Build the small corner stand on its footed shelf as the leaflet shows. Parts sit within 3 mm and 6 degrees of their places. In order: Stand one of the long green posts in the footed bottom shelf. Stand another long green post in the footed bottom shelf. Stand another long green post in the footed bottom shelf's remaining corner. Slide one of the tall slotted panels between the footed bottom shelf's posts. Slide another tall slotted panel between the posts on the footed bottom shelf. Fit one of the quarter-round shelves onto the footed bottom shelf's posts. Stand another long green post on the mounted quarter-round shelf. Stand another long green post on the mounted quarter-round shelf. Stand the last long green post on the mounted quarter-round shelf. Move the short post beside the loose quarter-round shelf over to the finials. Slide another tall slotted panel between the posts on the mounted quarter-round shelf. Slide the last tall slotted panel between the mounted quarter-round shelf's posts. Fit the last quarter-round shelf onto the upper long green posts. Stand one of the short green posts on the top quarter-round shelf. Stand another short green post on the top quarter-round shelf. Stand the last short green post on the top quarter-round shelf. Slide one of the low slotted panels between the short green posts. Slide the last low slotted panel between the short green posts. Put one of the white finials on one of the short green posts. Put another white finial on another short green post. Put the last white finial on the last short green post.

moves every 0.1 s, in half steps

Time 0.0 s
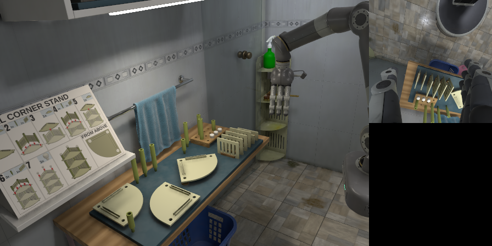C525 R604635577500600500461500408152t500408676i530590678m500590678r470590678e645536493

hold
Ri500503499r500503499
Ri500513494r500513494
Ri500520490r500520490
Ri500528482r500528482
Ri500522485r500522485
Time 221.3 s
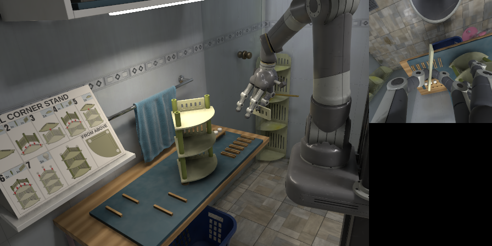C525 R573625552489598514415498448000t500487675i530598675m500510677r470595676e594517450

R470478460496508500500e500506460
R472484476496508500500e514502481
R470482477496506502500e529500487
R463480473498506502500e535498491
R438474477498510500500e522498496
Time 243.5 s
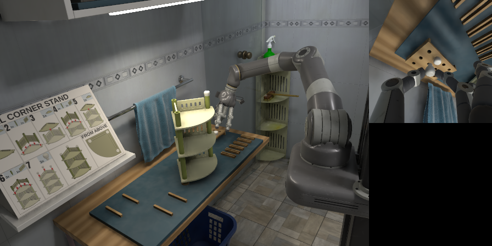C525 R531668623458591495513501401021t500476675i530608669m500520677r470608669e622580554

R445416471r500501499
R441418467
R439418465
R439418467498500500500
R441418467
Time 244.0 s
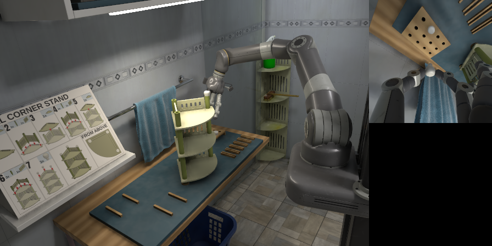C525 R515645614458591495512500401021t500476675i530609668m500520677r470609669e614569550

R439418467
R439418467
R439420467
R439420467
R439418467e452482484
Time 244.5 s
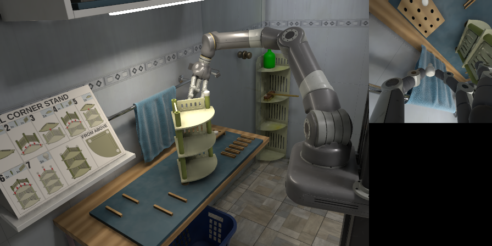C525 R498623606458591495512500401021t500476675i530609668m500520677r470609669e602559544

R440420463
R442422459
R447428448
R452434434498500500500
R465446421
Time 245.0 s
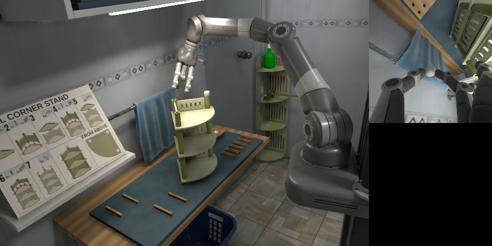C525 R484604594458591494512499401021t500476675i530609668m500520677r470609669e590553538

R476460408
R489476401m500496499e531456467
R499490396m500497499e541458466
R507500401m500496499e541460466
R510506411t500503499i500498502m500495498r500498501
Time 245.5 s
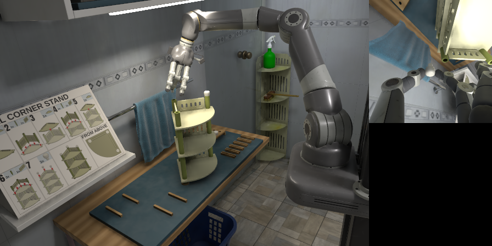C525 R480597568458591494512499401021t500476675i530609668m500520677r470609669e598540528

R508506437i500496503m500494498r500496502
R505504469t500504499i500493504m500493498r500494504
R501500492t500505499i500493504m500493498r500492504
Rt500503500m500496499r500495503
Rt500502500i500501500m500497499r500501500
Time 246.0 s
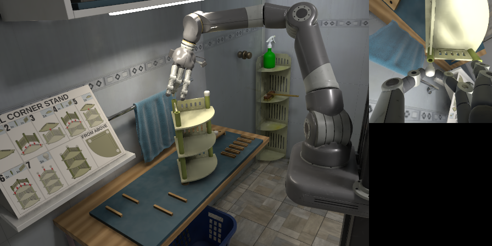C525 R481598557458591494512499401020t500476676i530602673m500519677r470601673e602537524

Ri500504497r500506497
Ri500506496m500497499r500506496
Ri500505497r500505497
hold
Ri500503499r500503498
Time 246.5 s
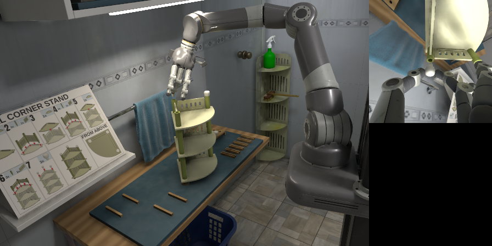C525 R481598557458591494512499401021t500476676i530610668m500520677r470609669e602537524

hold
hold
R500504500i500502498
R500508500
R500514500
R502518500i500499500
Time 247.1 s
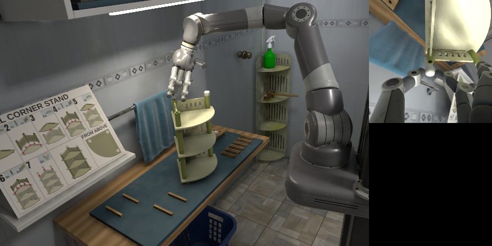C525 R481600557458591494513499401021t500476676i530612667m500520677r470610668e602537525

R502520500
R500520500
R500514498
R500508498
R500504500
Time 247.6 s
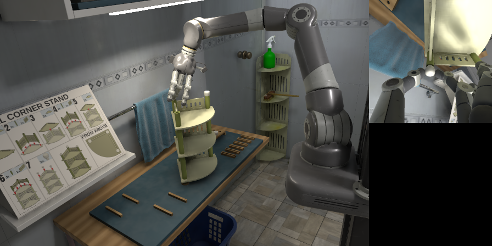C525 R481604557458591494512499401021t500476676i530610668m500520677r470610668e602538526

hold
hold
hold
R500504500
R500508500t500502499m500498499
R500508500t500501500m500499500
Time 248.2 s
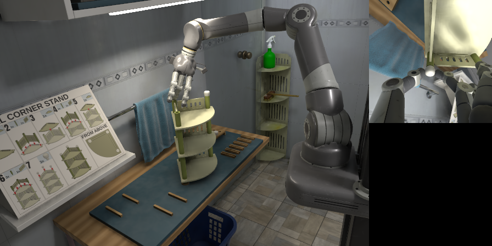C525 R481605557458591494512499401021t500476676i530610668m500520677r470610668e602538526

R500504500t500499500m500501500
Rt500497500m500502500
Rt500496500m500503500
Rt500495500m500504500
Rt500495500i500507495m500506500r500507495
Ri500510493m500505500r500511492
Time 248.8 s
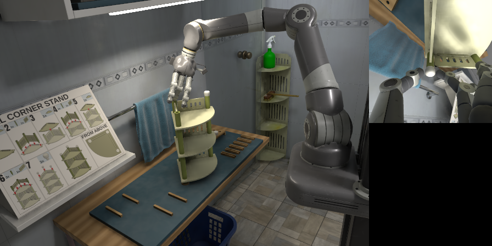C525 R481605557458591494512499401029t500472676i530610668m500524677r470610668e602539526

Ri500511492m500504501r500511492
R500496500i500508494r500508494
R500476500i500505496r500505496
R498456504i500503497
R495454533
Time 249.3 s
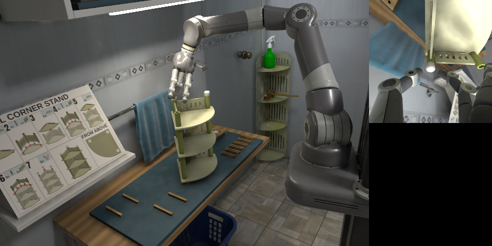C525 R481600557458590494513499401037t500469676i530623658m500529678r470624658e602538525

R492466565500504500500
R488482589500508500500
R489492597500510500500i500501500
R495506599500512500500
R505522596502514500500
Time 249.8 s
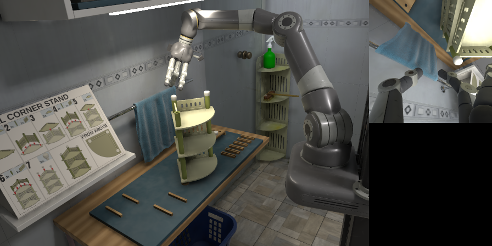C525 R479596580458591496506498400037t500469676i530626656m500529678r470624658e592545532

R520542587502514500500
R535556573502514500500e519528528
R545568558502514502500
R552576544502514502500
R555578533502514500500
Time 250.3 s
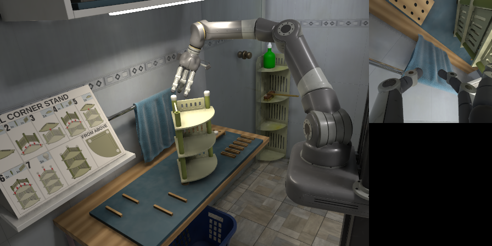C525 R487610598458591501494499400037t500469676i530625657m500529678r470624658e597552539

R555580527502514500500
R556582525502514500500
R558582523500514500500
R558580523500514500500
R556580525500514500500e541518512
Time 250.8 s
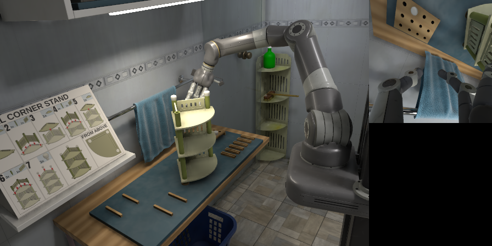C525 R504635606459591508479500402037t500469676i530625657m500529678r470624657e610554541

R556582525500514500500e539522513
R556582525500514500500e533520511
R556582523502514500500e529520509
R554580523502512500500
R554582523500512500500
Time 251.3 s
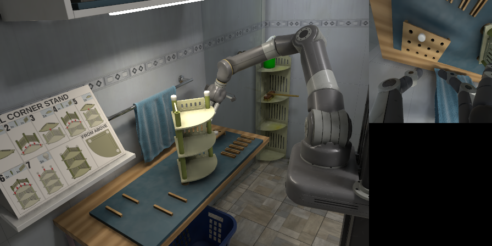C525 R520658613460591514467500406037t500469676i530625657m500529678r470624657e619561544

R550582522500510500500
R542574516500506500500
R529558511502504500500
R514532505
hold
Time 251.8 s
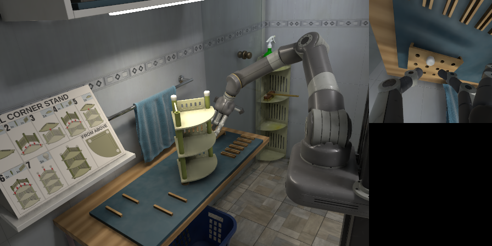C525 R529675617460590517461500408037t500469676i530625657m500529678r470624657e623567547

R500498500500500498500
hold
hold
R500516500
R500530500t500504500m500496500
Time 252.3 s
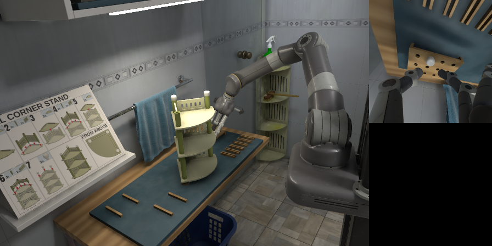C525 R529675617461591517461500408037t500469676i530625657m500529678r470624657e622567548

R500534500t500503499i500499500m500495498r500499500
R500526500t500503500i500500499m500496500r500501499
R500522498t500502499i500500499m500496499r500500499
R500522500t500505499i500496503m500493498r500496503
R500514500t500501500i500501500m500499500r500501500
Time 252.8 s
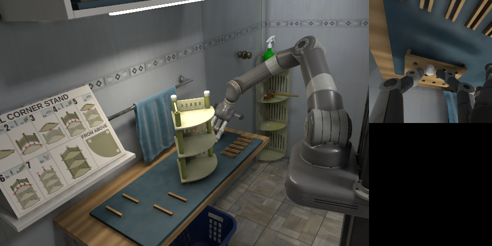C525 R529683617461591516461500408028t500472675i530624657m500523678r470624657e621571550

R500504500t500503499i500500501m500496499r500499501
Rt500499501i500502498m500504502r500503498
Rt500502501m500499501
Rt500503501m500497501
hold
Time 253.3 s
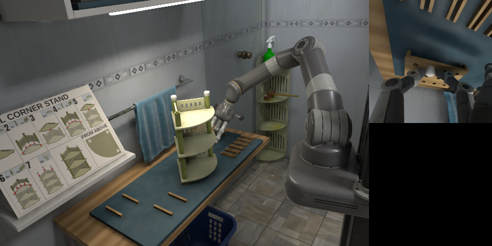C525 R529684617461591517461501408024t500474675i530624657m500522678r470625657e621571550

Rt500505500m500495500
Rt500501499m500498499
Rt500504498i500499502m500493497r500498502
Rt500506498i500496504m500489496r500494505
Rt500508498i500493506m500488496r500491507
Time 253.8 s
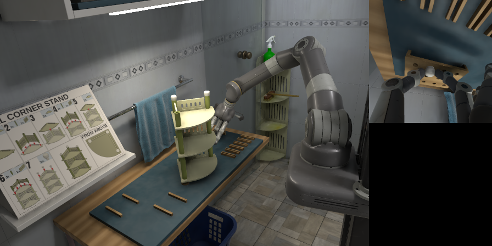C525 R529684617461591517461501408020t500476675i530624658m500519678r470623658e621571550

R500500498i500493506r500492507
R500488498i500492506r500492506
R500474500i500492506r500492506
R500466500t500505498i500492506m500493497r500492505
R500468500t500503499i500492505m500496499r500493504
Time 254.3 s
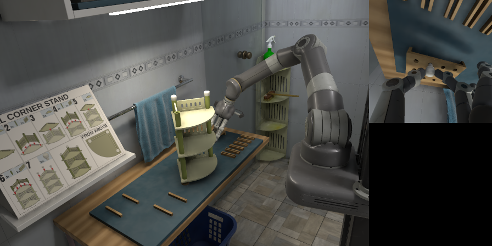C525 R529680617461591517461500408019t500476676i530613666m500519678r470611668e621569549

R500478500i500493504r500496502
Ri500497502r500497501
Ri500499501m500494498r500499500
hold
R500496500i500500499r500502499
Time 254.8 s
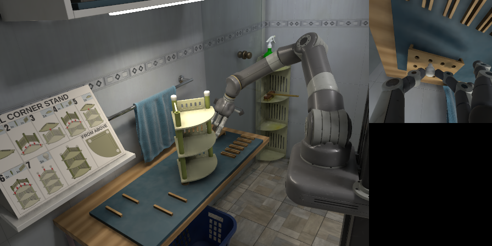C525 R529677617461591516461500408020t500476676i530606671m500520678r470605671e621567548

R500470500
R500440500t500502499i500503498m500495498r500503498
R500414500r500503499e512468479
R498402500i500503499r500503499
R500398500t500504499i500500501r500501500
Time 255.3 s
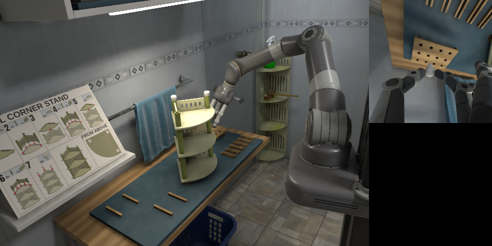C525 R529657617461591517461501408021t500475676i530610669m500519678r470610669e624560543

R498398498i500498501m500494498r500498501
R500398500t500505499i500498501m500493498
R500398500m500492498r500496502
R493398495t500506498i500495503m500491497r500494503
R487400489i500493504r500492504
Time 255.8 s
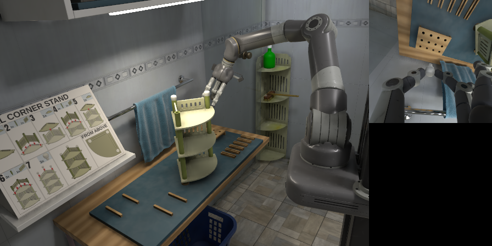C525 R528628616461591517461501408020t500476676i530606671m500519678r470604672e623549535

R476404478498500500500r500492504
R467412469i500495502r500493504e482470476
R454424456i500496502e480472476
R445436447i500496502r500497502
R436450437t500505499i500496502m500493498r500499500
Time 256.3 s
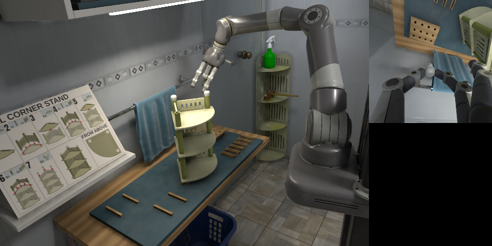C525 R517607605461591516461500408020t500476676i530598675m500519678r470596676e617541528

R432464432t500503499i500501499m500495498r500503498
R433474430i500507496m500496499r500508496
R435478425i500509495m500495498r500510495
R439480419t500504499m500493498
R446480414t500505499i500502499r500502499
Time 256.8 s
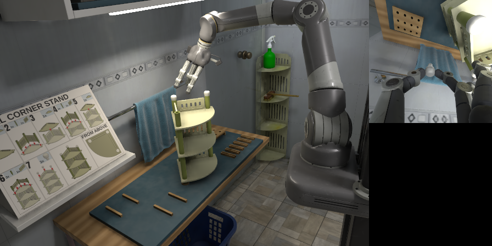C525 R500601587461591516461500408020t500476676i530604671m500519678r470604672e608533519

R454478412i500498501m500492497r500497501e487476465
R462480409t500506498i500495503m500491497r500495502e493476463
R467480405t500505498i500494503m500492497r500495503
R473480402i500495503m500491497r500496502
R481480399m500492498
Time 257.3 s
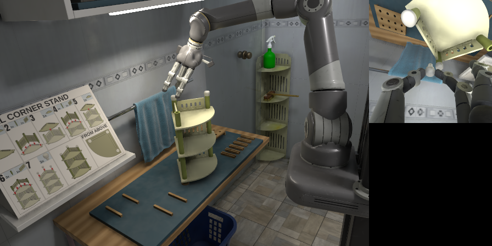C525 R490595561461591517461500408020t500476676i530599674m500519678r470600674e605525507

R489482401i500498501m500491497
R491484400498498500500m500492498
R491486400t500504499i500502499m500493498r500502499
R491492400t500503499i500505497m500494498r500505498e502482436
R491502402t500504499i500505497m500493497e503488447
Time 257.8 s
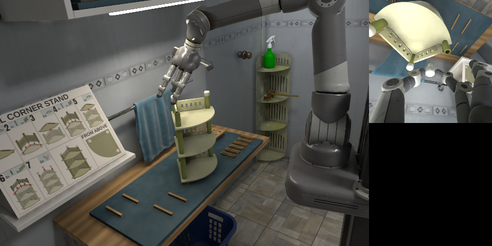C525 R487591533461591516462500408020t500476676i530599674m500519678r470599674e606518487

R493522416t500503499m500494498
R495536440t500504499i500502499m500493498r500501499
R497530468i500502499m500494498r500502499
R499516488t500503499i500503499m500495498r500502498
Ri500503498r500504498
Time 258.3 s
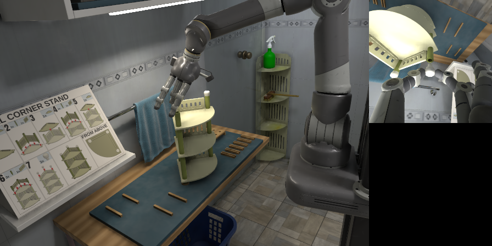C525 R485598519461591516462500408020t500476676i530604671m500519678r470604672e606517482

Ri500504498r500504497
Ri500504498r500504497
hold
Ri500502499r500503499
hold
hold
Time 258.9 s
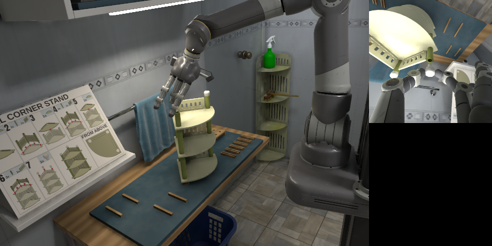C525 R485598519461591516462499408020t500476676i530610669m500520678r470610668e606517482

hold
R500504500i500501499r500501499
R500510502
R500516502
R500518500r500499500
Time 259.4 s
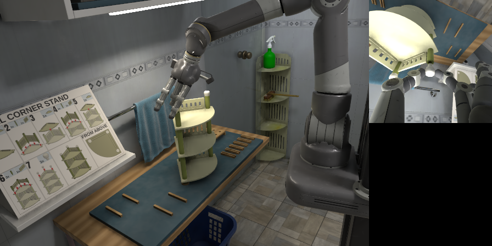C525 R485600520461591515462499408020t500476676i530610668m500520678r470611667e605517482

R500518498
R500518500
R500514500
R500510500
hold
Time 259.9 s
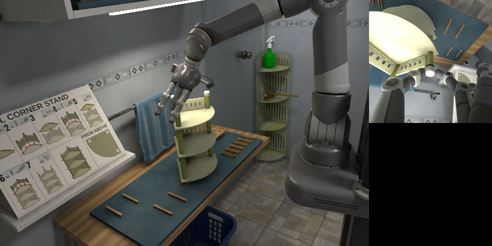C525 R485604519461591516462499408020t500476676i530611668m500520678r470610668e604517482

hold
hold
R500504500e495498490
R500510500t500502500m500496499e495498490
R500508500t500501500m500499500e498498496
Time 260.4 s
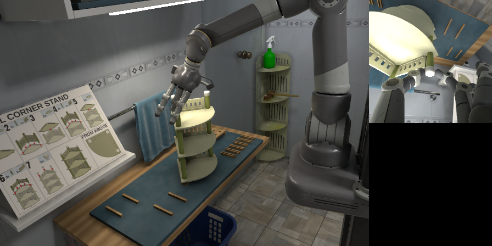C525 R485605519461591516462499408020t500476676i530611668m500520678r470610668e604517481

R500504500t500499500m500501500
Rt500498500m500502500
R500504500t500496500m500503500
Rt500495500m500504500
Rt500494500i500507495m500507500r500507495
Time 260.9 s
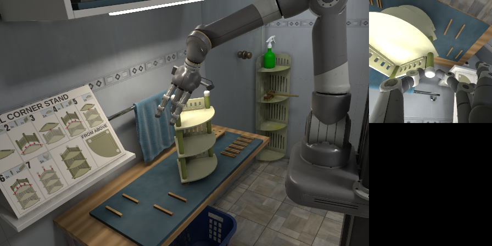C525 R485606520461591516462499408029t500472676i530611668m500524678r470610668e603517481

R500498500t500497500i500510492r500510493
R500486500t500498500i500511492r500510493
R500464500i500508494r500508494
R495452484i500505496r500506495
R484454457e504500500
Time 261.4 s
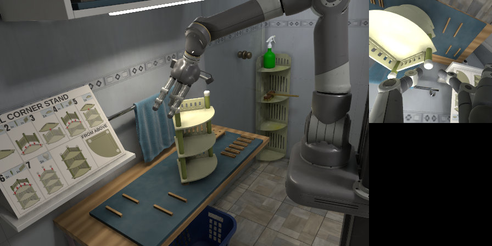C525 R484598517461591515462499408036t500469676i530624658m500528678r470623659e605517481

R472468430t500492500m500508500e493500493
R466482413t500484500i500502498m500516500
R463494405t500484500m500516500
R461502405
R466510417
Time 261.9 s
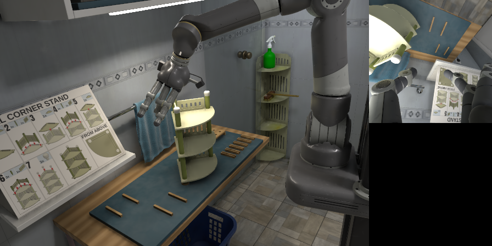C525 R476595495461591516462500408066t500454676i530623659m500544678r470624657e599516472

R474520434
R484520459t500499500
R493510485
hold
hold
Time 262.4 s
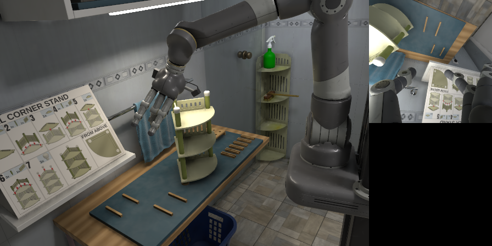C525 R472598486461591516462499408070t500452676i530623659m500545678r470624657e594516460

R502500500500500500500
hold
R500500500
hold
hold
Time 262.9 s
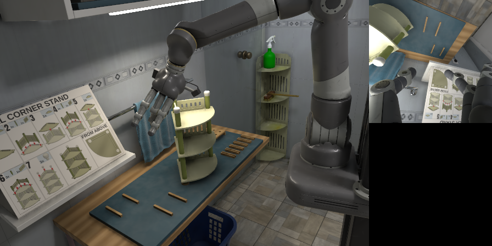C525 R472598486461591516462500408070t500452676i530623659m500545678r470624657e594516460

hold
hold
hold
hold
hold
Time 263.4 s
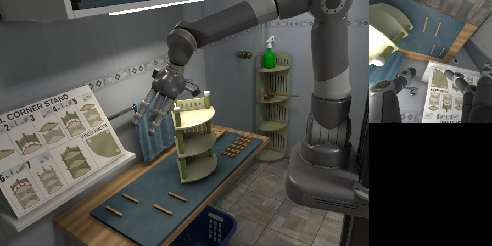C525 R472598486461591516462500408070t500452676i530623659m500545678r470624657e594516460

hold
hold
hold
hold
hold
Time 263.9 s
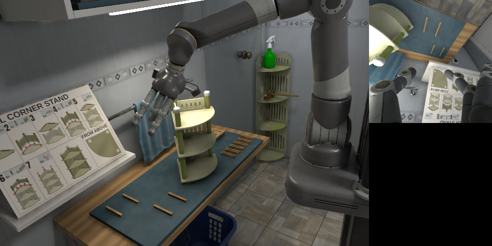C525 R472598486461591516462500408070t500452676i530623659m500545678r470624657e594516460

done
